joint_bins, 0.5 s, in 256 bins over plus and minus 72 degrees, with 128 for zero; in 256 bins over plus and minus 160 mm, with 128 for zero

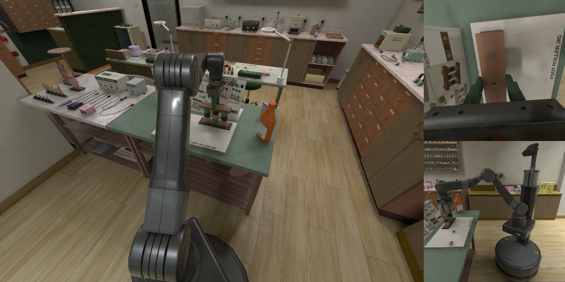R joints 38 52 42 0 86 -77, 543 -461 135, 0 0 -100, -62 78 0, 42. Torso joints 236. Base. Head -32 43. Camera -98 -45 594, 62 -38 -68, -52 -85 0

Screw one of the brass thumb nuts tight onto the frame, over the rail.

128 127 125 128 133 126 132 128 128 128 128 128 128
